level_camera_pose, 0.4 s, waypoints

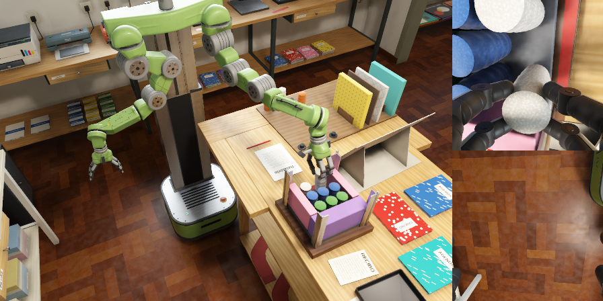R -675 1264 1152, -11 99 -8, 91 14 40, 126, tips 18 -74 147, 18 74 147, -18 74 147, -18 -74 147. L 321 1051 916, 15 96 -23, -38 27 88, 25, tips 19 21 146, 18 -20 146, -18 -20 146, -18 21 146. Base. Camera 2070, -4 70 71, 100 6 0
R331816538489599492591514540126t500500500i500500500m500500500r500500500 L580763479515596477462527588025t500500500i500500500m500500500r500500500 B500500500

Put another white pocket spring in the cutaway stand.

L584766476515596477462527588010t500493498i502512497m502510497r502486496
